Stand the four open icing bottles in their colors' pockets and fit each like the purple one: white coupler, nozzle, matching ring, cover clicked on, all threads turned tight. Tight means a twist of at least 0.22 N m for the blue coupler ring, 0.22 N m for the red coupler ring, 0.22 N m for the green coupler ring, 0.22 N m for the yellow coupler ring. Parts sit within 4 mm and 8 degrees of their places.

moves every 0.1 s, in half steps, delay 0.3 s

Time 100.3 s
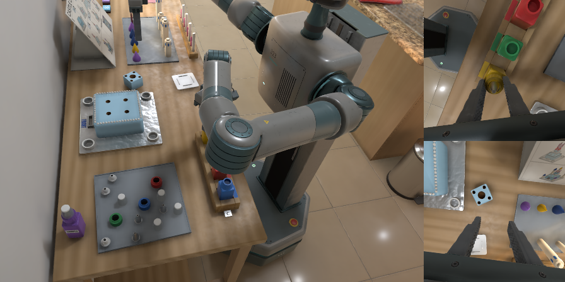C549 R439676541500600500480500598056e485632608 L513702446500600499426500433036e520626363

hold
hold
hold
hold
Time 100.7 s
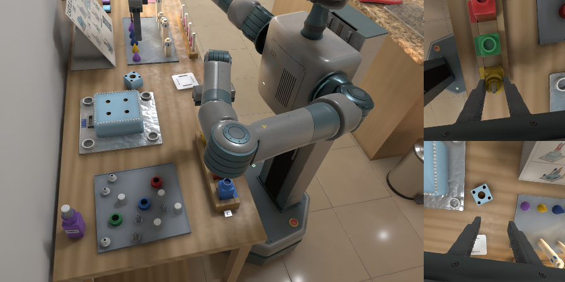C549 R439676541500600500480500598056e485632608 L513702446500600499403500476036e520629362

L503498500500500500511
hold
hold
hold
L503498500500476500500e501492499
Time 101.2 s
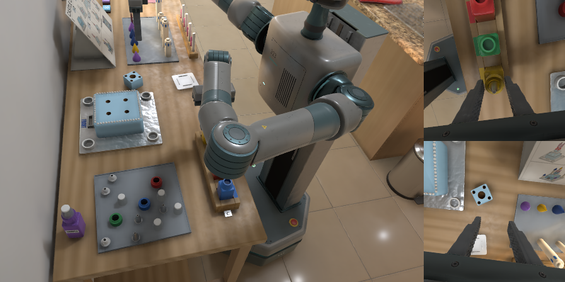C549 R439676541500600500480500598056e485632608 L513702446500600500403500476047e520629362

L503500500500432500500
L503500500500392500500
L504500498500370500500
L504498498501362501500e507474498
L504498498501360501500
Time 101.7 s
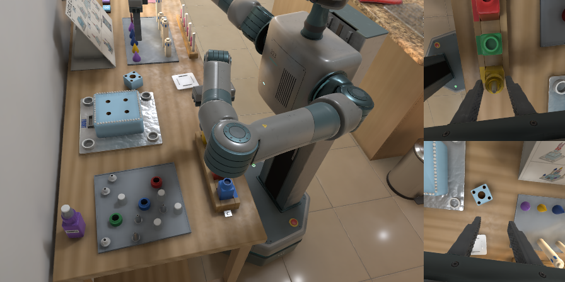C549 R439676541500600500480500598056e485632608 L513702446500600500407500464047e520628362

L503498500500360500500
L503498500500360500500
L503498500500360500500e505470507
L503498500500360500500
